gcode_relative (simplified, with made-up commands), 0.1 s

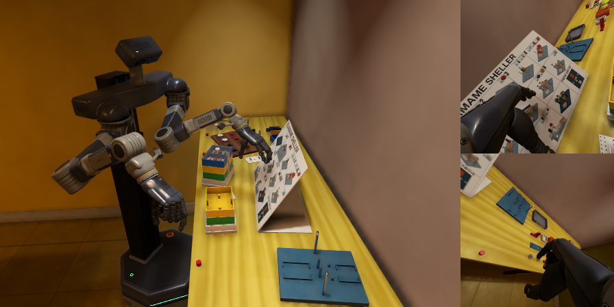R 546 -505 243, 3 -24 -97, 99 14 -1, 39, tips 15 9 124, 15 84 125, 6 43 74, -10 40 66, -22 39 60. L 567 56 173, 13 -5 -99, -98 15 -14, 96, tips 15 19 119, 20 -110 122, 4 -111 122, -13 -112 119, -28 -110 98. Base. Camera 998 -1007 795, -40 79 -46, 89 45 -2

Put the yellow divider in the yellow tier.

T1 G91 G1 X0.0 Y0.0 Z0.0 A0.0 B0.0 C0.0 S39.1
T2 G91 G1 X0.0 Y0.0 Z0.0 A0.0 B0.0 C0.0 S85.1
T2 M100 (thumb) -0.9 -3.1 1.2
T2 M100 (index) -2.1 3.8 1.5
T2 M100 (middle) 0.0 24.6 -17.8
T2 M100 (ring) 1.0 38.2 -14.0
T2 M100 (little) 3.0 32.0 6.0
